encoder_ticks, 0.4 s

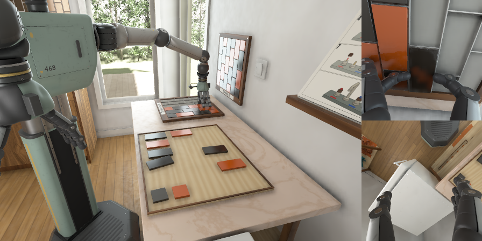R joints -36 135 43 116 -71 30 61, 469 -289 290, 0 0 -100, 0 100 0, 126, tips 0 -75 145, 23 74 147, 0 74 147, -23 74 147. L joints 85 84 -118 51 -62 21 17, 317 777 20, 3 -2 -100, -71 71 -3, 42, tips 0 31 130, 23 -99 132, 0 -29 131, -23 -97 134. Torso joints 793. Base. Camera 860 -426 520, -46 77 -44, 86 51 0
1641,3579,2540,3373,1239,2387,2740,126,0,-75,145,23,74,147,0,74,147,-23,74,147,3018,3004,706,2631,1340,2290,2246,42,0,31,130,23,-99,132,0,-29,131,-23,-97,134,793,0,0,2048

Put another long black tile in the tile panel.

1642,3579,2540,3373,1238,2387,2741,126,0,-75,145,23,74,147,0,74,147,-23,74,147,3016,3002,705,2631,1341,2290,2248,44,0,32,130,23,-100,132,0,-30,131,-23,-98,133,792,0,0,2048
